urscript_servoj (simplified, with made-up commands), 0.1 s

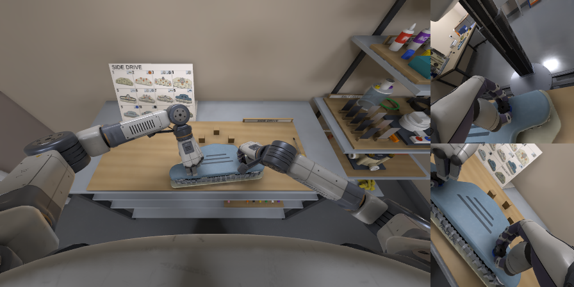R joints 23 43 -50 128 24 -74 39, 433 -120 106, -1 0 -100, 92 40 0, 20, tips 13 29 124, 24 64 125, 6 64 125, -10 40 59, -21 40 53. L joints 61 32 -80 93 102 -91 -99, 408 100 104, 0 0 -100, 92 40 0, 20, tips 18 -28 125, 24 -63 125, 7 -64 125, -10 -41 58, -21 -40 53. Torso joints 753. Base. Head 0 54. Camera 122 0 674, 58 0 -81, 0 -100 0
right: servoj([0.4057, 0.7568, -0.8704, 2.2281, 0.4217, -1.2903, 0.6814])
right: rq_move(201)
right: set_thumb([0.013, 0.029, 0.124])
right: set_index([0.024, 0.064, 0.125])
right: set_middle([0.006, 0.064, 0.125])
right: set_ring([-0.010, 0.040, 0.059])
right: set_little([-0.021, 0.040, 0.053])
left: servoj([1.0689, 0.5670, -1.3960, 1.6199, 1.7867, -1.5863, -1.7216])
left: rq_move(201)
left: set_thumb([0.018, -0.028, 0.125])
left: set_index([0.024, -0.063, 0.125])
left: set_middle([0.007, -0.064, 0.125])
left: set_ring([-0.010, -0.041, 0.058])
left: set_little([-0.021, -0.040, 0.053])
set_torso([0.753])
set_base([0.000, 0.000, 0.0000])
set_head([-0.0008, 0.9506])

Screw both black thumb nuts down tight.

right: servoj([0.3509, 0.5991, -0.8653, 2.2455, 0.1281, -1.5933, 0.9917])
right: rq_move(239)
right: set_thumb([0.017, 0.047, 0.119])
right: set_index([0.022, 0.056, 0.123])
right: set_middle([0.006, 0.055, 0.122])
right: set_ring([-0.010, 0.040, 0.058])
right: set_little([-0.021, 0.041, 0.052])
left: servoj([1.1163, 0.4574, -1.4529, 1.5547, 1.7532, -1.7735, -1.9993])
left: rq_move(240)
left: set_thumb([0.016, -0.046, 0.119])
left: set_index([0.022, -0.054, 0.123])
left: set_middle([0.006, -0.056, 0.122])
left: set_ring([-0.010, -0.042, 0.057])
left: set_little([-0.021, -0.042, 0.051])
set_base([0.000, 0.000, -0.0005])
set_head([-0.0027, 0.9503])
